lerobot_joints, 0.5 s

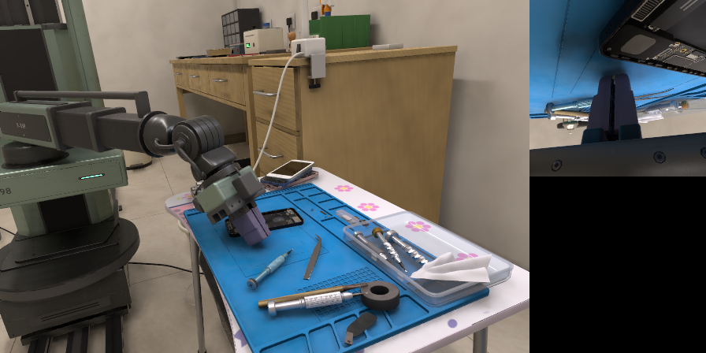R joints -33 120 123 1 -56 -2, 677 404 24, 46 32 -83, -56 83 0, 1. Torso joints 175. Camera 1170 236 303, -88 34 -33, 38 92 -7
{"j1.pos": -32.5, "j2.pos": 120.3, "j3.pos": 123.0, "j4.pos": 1.2, "j5.pos": -56.0, "j6.pos": -2.0, "grip.pos": 2, "t1.pos": 175.2}

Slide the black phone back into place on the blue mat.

{"j1.pos": -32.5, "j2.pos": 120.3, "j3.pos": 123.0, "j4.pos": 1.2, "j5.pos": -55.9, "j6.pos": -2.0, "grip.pos": 10, "t1.pos": 175.2}
